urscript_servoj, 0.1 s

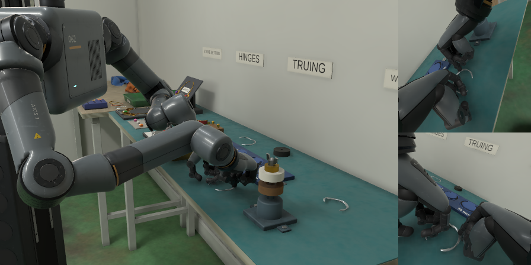R joints 20 30 -41 106 50 -49 5, 519 19 15, -8 34 -94, 69 69 19, 0, tips 23 44 81, 23 47 124, 6 44 75, -13 40 67. L joints 25 42 -66 124 12 -85 78, 426 52 2, -16 -1 -99, -99 0 16, 3, tips 17 -32 107, 25 -59 107, 6 -44 74, -13 -40 67. Torso joints 652. Camera 583 -932 433, -16 95 -27, 99 17 -1
servoj([0.3508, 0.5240, -0.7235, 1.8422, 0.8654, -0.8569, 0.0897]) # right
rq_move(255) # right
set_thumb([0.023, 0.044, 0.081]) # right
set_index([0.023, 0.047, 0.124]) # right
set_middle([0.006, 0.044, 0.075]) # right
set_ring([-0.013, 0.040, 0.067]) # right
servoj([0.4401, 0.7289, -1.1506, 2.1637, 0.2048, -1.4894, 1.3638]) # left
rq_move(246) # left
set_thumb([0.017, -0.032, 0.107]) # left
set_index([0.025, -0.059, 0.107]) # left
set_middle([0.006, -0.044, 0.074]) # left
set_ring([-0.013, -0.040, 0.067]) # left
set_torso([0.652])

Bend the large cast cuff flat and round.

servoj([0.3501, 0.5145, -0.7352, 1.8178, 0.8620, -0.8485, 0.0815]) # right
set_thumb([0.024, 0.044, 0.080]) # right
set_index([0.024, 0.047, 0.124]) # right
set_ring([-0.013, 0.041, 0.066]) # right
servoj([0.4365, 0.7210, -1.1604, 2.1367, 0.2108, -1.4762, 1.3591]) # left
rq_move(241) # left
set_thumb([0.017, -0.031, 0.107]) # left
set_index([0.025, -0.064, 0.111]) # left
set_middle([0.006, -0.044, 0.075]) # left
set_torso([0.651])
